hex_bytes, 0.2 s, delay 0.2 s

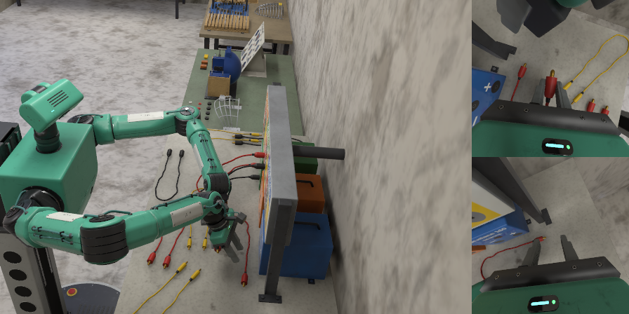R 75 1075 999, 49 87 -11, -24 2 -97, 43. L 13 1137 1089, 6 86 -50, -100 1 -9, 22. Base. Camera 1287, 4 58 82, 100 -7 0

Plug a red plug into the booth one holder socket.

7E27F38397E47FC82F9D07F99336218BD7EB6A4FFF800800800
